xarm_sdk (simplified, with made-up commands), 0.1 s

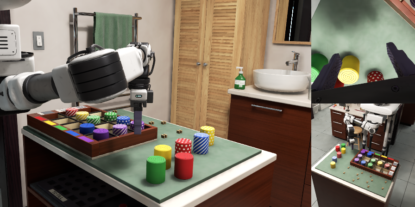R 569 -135 124, 0 1 -100, 65 76 0, 76. Base. Camera -63 -834 405, 70 69 -22, 71 -71 3
arm.set_servo_cartesian([568.7, -135.4, 124.0, 179.7, -0.4, 139.7])
arm.set_gripper_position(587)
base.move(0.0, 0.0, 0.0)

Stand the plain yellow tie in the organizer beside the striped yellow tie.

arm.set_servo_cartesian([580.4, -187.7, 121.0, 179.9, -0.1, 139.8])
base.move(-0.1, -0.2, 0.0)
